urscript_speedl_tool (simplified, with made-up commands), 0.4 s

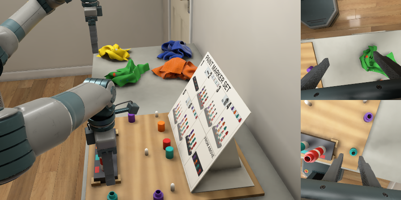R -140 640 696, 0 100 0, 24 0 -97, 44. L -255 502 1346, 0 100 0, -16 0 99, 128. Camera 746, -2 50 86, 100 4 0

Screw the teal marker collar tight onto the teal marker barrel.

right: speedl(in_tool([-0.001, 0.009, 0.055, 0.01, -0.01, -0.38]), a=5)
right: rq_move(168)
left: speedl(in_tool([0.000, 0.000, 0.000, 0.00, 0.00, 0.00]), a=5)
left: rq_move(0)
